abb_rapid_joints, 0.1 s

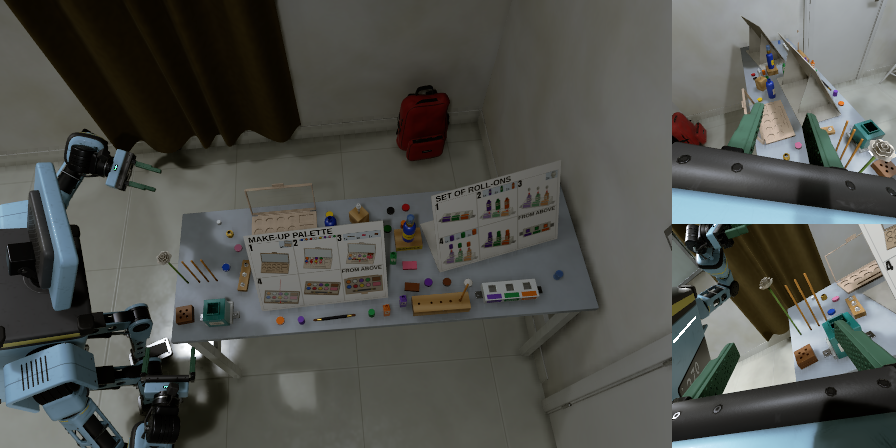R joints 34 37 33 130 -59 83 -19, 372 -271 208, 26 96 -14, 91 -29 -31, 110. L joints 107 58 -29 136 -109 75 22, 487 191 373, 80 -50 -33, -59 -75 -30, 46. Torso joints 296. Base. Camera 781 -790 1605, 11 45 -89, 93 -36 -7
T_ROB_R: MoveAbsJ [33.5,37.4,33.1,130.5,-58.6,83.2,-19.3], vmax, fine, tool0;
T_ROB_R: g_MoveTo 110.0;
T_ROB_L: MoveAbsJ [107.2,57.7,-28.8,136.0,-109.3,74.8,21.5], vmax, fine, tool0;
T_ROB_L: g_MoveTo 46.0;
Set_torso [295.7];
Set_base [0.0,0.0,0.0];

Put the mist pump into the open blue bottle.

T_ROB_L: MoveAbsJ [112.5,52.3,-34.8,131.4,-109.0,84.0,24.5], vmax, fine, tool0;
